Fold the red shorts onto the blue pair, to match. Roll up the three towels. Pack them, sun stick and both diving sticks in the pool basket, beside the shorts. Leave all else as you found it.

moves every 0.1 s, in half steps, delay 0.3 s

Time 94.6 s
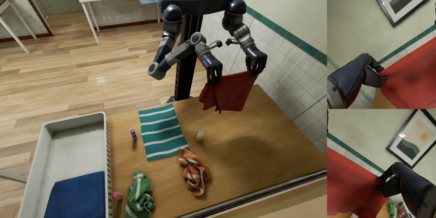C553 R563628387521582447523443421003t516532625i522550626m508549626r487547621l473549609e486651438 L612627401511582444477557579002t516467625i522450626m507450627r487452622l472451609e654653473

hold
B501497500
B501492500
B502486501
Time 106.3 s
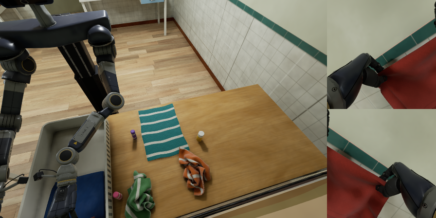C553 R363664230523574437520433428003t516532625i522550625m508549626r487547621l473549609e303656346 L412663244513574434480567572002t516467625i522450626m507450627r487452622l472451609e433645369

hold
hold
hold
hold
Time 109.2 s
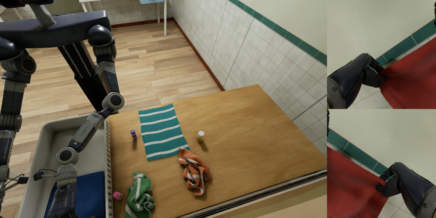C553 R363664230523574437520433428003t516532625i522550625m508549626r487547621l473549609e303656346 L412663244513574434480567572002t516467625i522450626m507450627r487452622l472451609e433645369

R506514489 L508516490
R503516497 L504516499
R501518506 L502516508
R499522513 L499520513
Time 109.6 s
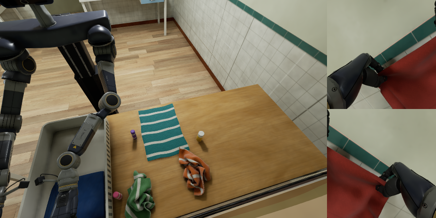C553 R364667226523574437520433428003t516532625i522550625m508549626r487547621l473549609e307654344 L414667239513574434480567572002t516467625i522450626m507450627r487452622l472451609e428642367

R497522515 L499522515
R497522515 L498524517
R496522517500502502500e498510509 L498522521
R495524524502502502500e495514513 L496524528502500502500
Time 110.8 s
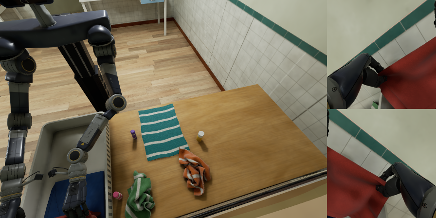C553 R361684238522576439520435426003t516532625i522550625m508549626r487547621l473549609e304668356 L411684252512576436480565573002t516467625i522450626m507450627r487452622l472451609e434655376

R494526530502500500500 L494526530504500501500
R492526530504500501500 L492526530
R492526530 L492526530502500502500e507514513
R492526530504500501500 L493526532504500501500
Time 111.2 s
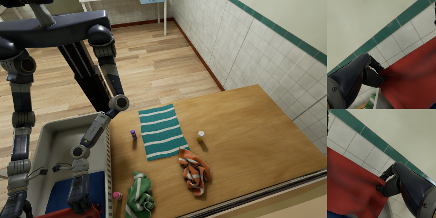C553 R359690245522578441520437425003t516532625i522550625m508549626r487547621l473549609e303672362 L409690259511578439479562575002t516467625i522450626m507450627r487452622l472451609e435660380

R493528532504500501500 L495526532504500501500
R493526532504500501500 L495528532504500501500
R493528532 L495528532504500501500
R492528530502500502500 L493528532
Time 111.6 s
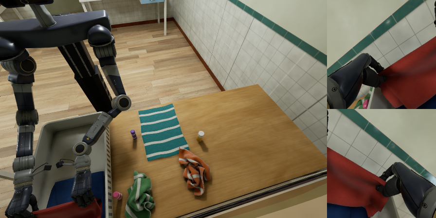C553 R357697251521580444521440423003t516532625i522550625m508549626r487547621l473549609e301676368 L407697265511580441479560577002t516467625i522450626m507450627r487452622l472451609e436664384

R493528532504500501500 L493530532504500501500
R493528532504500501500 L493528532
R492528530504500501500 L494526530504500501500
R496516519 L496516519
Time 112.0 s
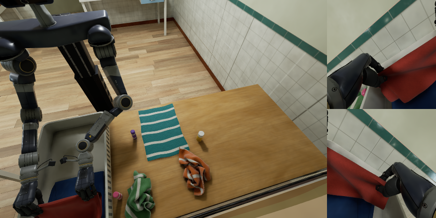C553 R356703258520582446521442421003t516532625i522550625m508549626r487547621l473549609e300679375 L405704272510582443478558579002t516467625i522450626m507450627r487452622l472451609e437668389

hold
hold
hold
hold
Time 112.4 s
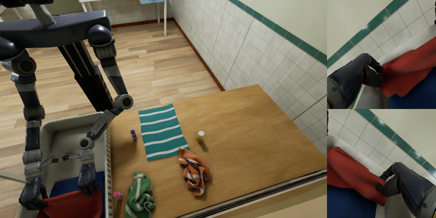C553 R355707262520583447522444420003t516532625i522550625m508549626r487547621l473549609e301681379 L404707276510583445478556580002t516467625i522450626m507450627r487452622l472451609e437671391

L501498504
hold
hold
R500496502
hold
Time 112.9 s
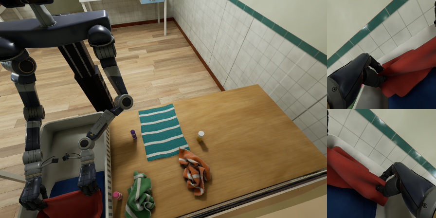C553 R355708262520583447522444420003t516532625i522550625m508549626r487547621l473549609e300681378 L404708276510583445478556580002t516467625i522450626m507450627r487452622l472451609e437671391

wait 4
R499498504 L499498504
R497500515 L497500513
R495504526502500502500 L495502524502500502500
R494504528504500501500 L496502529
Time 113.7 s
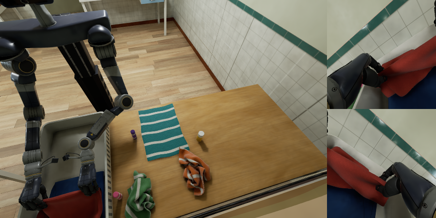C553 R355707262520583447522444420003t516532625i522550625m508549626r487547621l473549609e300681379 L404708276510583445478556580002t516467625i522450626m507450627r487452622l472451609e437671391

R494502528 L496502529502500502500e507506513
R494502528502500502500 L494504528504500501500
R494504528504498501500 L495504526
R494504528504498501500 L494504528504500501500
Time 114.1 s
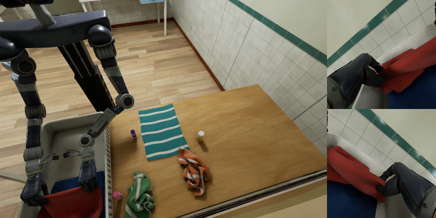C553 R353709268519584449522446419003t516532625i522550625m508549626r487547621l473549609e300683384 L403708281509584446477554581002t516467625i522450626m507450627r487452622l472451609e438673395

R494502528502500502500e494504518 L494502528504500501500
R494504528504500501500 L496502528
R495504526504500501500 L495502526502500502500
R498500517 L498502517
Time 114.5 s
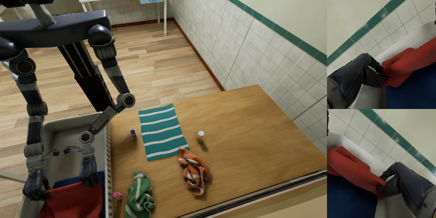C553 R352710273519585451523448418003t516532625i522550625m508549626r487547621l473549609e299684389 L401710287508586449477552583002t516467625i522450626m507450627r487452622l472451609e438675399

L500500508502500500500
R500498502 L500498502
hold
hold
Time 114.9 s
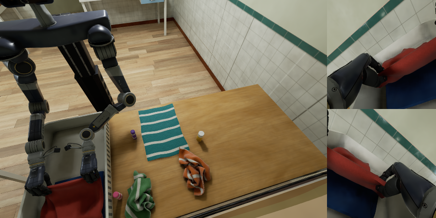C553 R351710277518586453523450417003t516532625i522550625m508549626r487547621l473549609e299684392 L401710290508586450477550583002t516467625i522450626m507450627r487452622l472451609e438677402

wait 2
L498500502
hold
L500498502
hold
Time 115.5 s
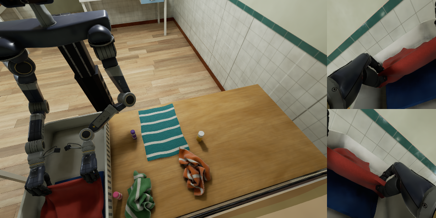C553 R351710277518586453523450417003t516532625i522550625m508549626r487547621l473549609e299684392 L400711290508586450477550583002t516467625i522450626m507450627r487452622l472451609e438676401

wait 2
R498506509 L500506508498500500500
R497514515498500500500 L497514515
R496518517498500498500 L498518517498500498500
R495518515498500498500 L498516517
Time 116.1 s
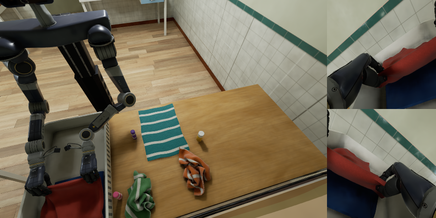C553 R351711277518586453523450417003t516532625i522550625m508549626r487547621l473549609e299685392 L400711290508586450477551583002t516467625i522450626m507450627r487452622l472451609e438677402

R497518515498500498500 L497516515498500498500
R497518515 L497518515
R497518513498500500500 L499520515496500499500
R497518513496500501500 L499518515
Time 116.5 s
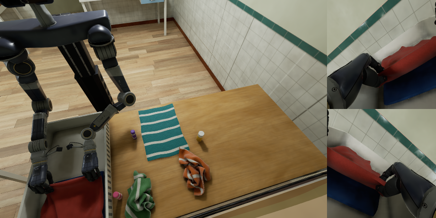C553 R350715280519585451523448418003t516532625i522550625m508549626r487547621l473549609e301686397 L399715294509585448477552582002t516467625i522450626m507450627r487452622l472451609e437679405

R497518515496500499500 L497518515
R497518515496500499500 L497518513496500499500
R497518513 L497520513
R497518513498500498500 L499518513498500498500
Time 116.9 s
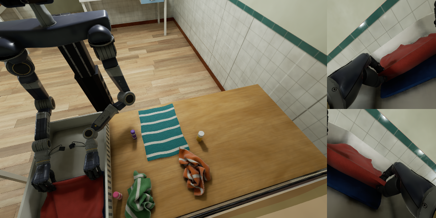C553 R349720283519584449523446419003t516532625i522550625m508549626r487547621l473549609e303687401 L399720296509584447478554581002t516467625i522450626m507450627r487452622l472451609e436680408

R498510509 L500510508
hold
L500502502500500502500
hold
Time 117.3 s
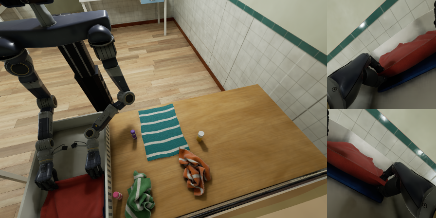C553 R349723284520583448522444420003t516531625i522550625m508549626r487547621l473549609e304687404 L398723298510583445478556580003t516467625i522450626m507450627r487452622l472451609e435681410

L500502502500500500500
hold
hold
Rt502533487 L500502502502500502500t503466486r500501500
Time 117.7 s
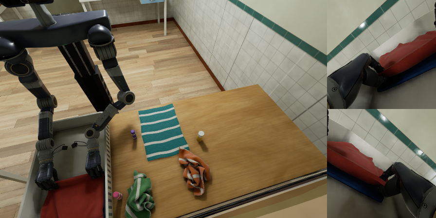C553 R349723284520583448522444420003t516531625i522550625m508549626r487547621l473549609e304687404 L398723298510582444478556580003t516467625i522450626m507450627r487452622l472451609e435681410

R498498502502500502500t501523492i498491496m496497497r499506501l498506501 L500502502504500501500t502476490i498508496m498504496r500495501l498494501
R498498502504500501500t499503498i499509500m496511499r499517501l498514501 L500502502504500501500t500496497i499491500m498488499r500487501l498482501
Rt499489500i499520500m498523500r499525500l498523500 L500500502504500501500t499512499i500481500m498480499r500479501l500479500e506494490
R498498502502500502500t499485500i499522499m499518499r500519500l501518500 L500498502504500501500t499516500i499479499r501479499l501484499e506494490
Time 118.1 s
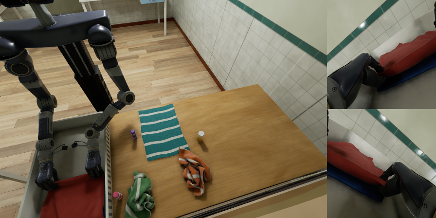C553 R349723284520583448522445420004t516532625i522550626m507550626r487549622l472551610e304687404 L398723298509583445478555580003t516467625i522449626m506449627r487450623l472450610e435681410

R499496504504500501500t499485500i499518499m499513499r501511499l501510499 L502498502504498501500t499517501i499483499m499486499r501487499
R501496504t500495500i499507499m499506499l502506499 Lt500506500i499493499m499494499r500494498l501493499
R500496502502500502500i500501500m500503500 L498498502504500501500t500504501i500499500m500497500r500498499
hold
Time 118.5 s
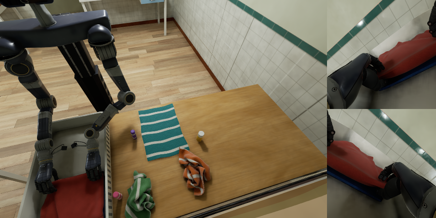C553 R349723285519585451523448418038t515520624i521573625m504571625r487573622l472573610e303687403 L398723298509585448477552582035t515478624i521427625m504429625r488427622l471428610e436680409

R501498504502500502500t500501500 L500498502504500501500t499503500
L500500502t500502500
R498498502502500500500 L500500502500500500500
R498498502
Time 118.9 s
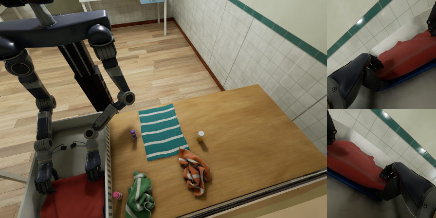C553 R349723285518586453523449417041t515519624i521575625m504574625r487574621l473576609e303687402 L398723298508587451477550584040t515481624i521425625m504426625r488425621l472423609e436680408

hold
hold
R498498511 L498498511
R496496519502500502500 L496496519502500500500
R493492526504500501500 L495492524502500502500t500500501
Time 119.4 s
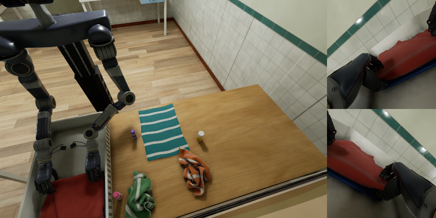C553 R349723285518587453523450416040t515519624i521574625m504574625r487574621l473576609e303686402 L398723298508587451477549584040t515481624i521425625m504426625r488425621l472423609e436680408

R493490526504500501500 L493488524502500502500t500499500
R493488526504500501500 L493486526504500501500
R496484528507500503500e493498516 L493484526507502503500
R494478530509500504500e473496508 L494480528511500502500
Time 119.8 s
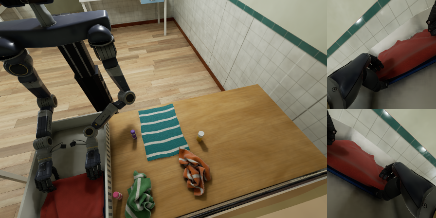C553 R348722289518588455523452415040t515519624i521574625m504574625r487574621l473576609e305687407 L397722302508588452477548585041t515482625i521425625m504426625r488425621l472423609e435682412

R490474531511500504500e462494502 L494474530511500502500
R490468531513500501500e459490499 L492468530511500504500
R493462532513500501500e458488493 L492462528511500504500
R494452530511500504500e451486484 L493450526511500504500
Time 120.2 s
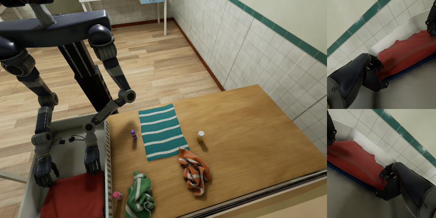C553 R346718294516590460524457413040t515519624i521574625m504574625r487574621l473576609e300686410 L396719308506590458476542587040t515481624i521425625m504426625r488425621l472423609e435683416

R494440528511500504500e449484472 L493440526513500501500
R493430526513500503500e465486469 L495430526513500501500
R495424526513500503500 L493426526511500504500
R495424526511498504500 L493426526511500504500
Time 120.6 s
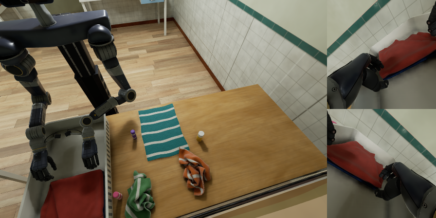C553 R344709301514594468525466409040t515519624i521574625m504574625r487574621l473576609e289683406 L394709314504594466475534591040t515481624i521426625m504426625r488425621l472423609e436683416

R496430528511498504500 L495430526513500503500
R496440528511500504500 L497438525513500501500e511480455
R498450527509502504500 L502448528510500500500e510482463
R506456527510502506500 L519456533510500500500
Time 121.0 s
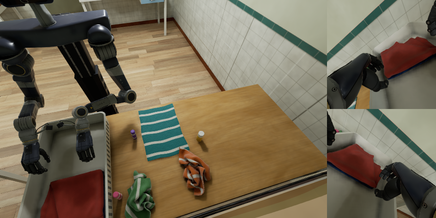C553 R343693307511597477526475407040t515519624i521574625m504574625r487574621l473576609e286681399 L392693320501597474474525593040t515481624i521426625m504426625r488425621l472423609e437680409

R517460531508500507500 L537460537510500500500
R528464535508500507500 L558464541510498500500
R534468536508500507500 L573468545510498498500
R539472537508500507500 L582472550510500498500
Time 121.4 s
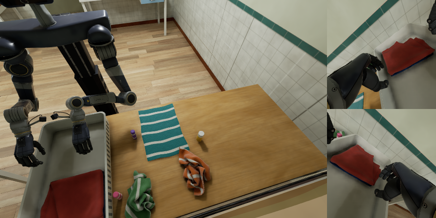C553 R343682313508598484526483405040t515519624i521574625m504574625r487574621l473576609e284679389 L395682327501598482475517595040t515481624i521426625m504426625r488425621l472423609e440678405

R539476537507500505500e513478438 L582478548510500498500e524504536
R525486523505500503500 L551488530
L517496511
L498498502502500500500
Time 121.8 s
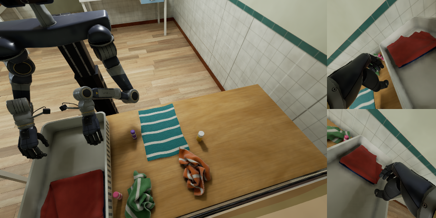C553 R351676321503599490526489404040t515519624i521574625m504574625r487574621l473576609e286675376 L411676337502599489474511596040t515481624i521426625m504426625r488425621l472423609e444679412

hold
L498500500
hold
hold
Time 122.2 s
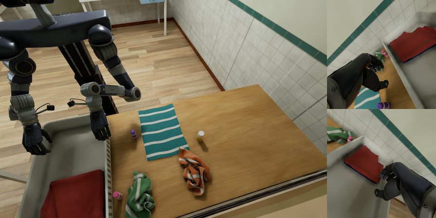C553 R353675322502600491526491404040t515519624i521574625m504574625r487574621l473576609e286674374 L415675340502600491474509596040t515481624i521426625m504426625r488425621l472423609e445679413

L500500502
R500500502
hold
L500500502
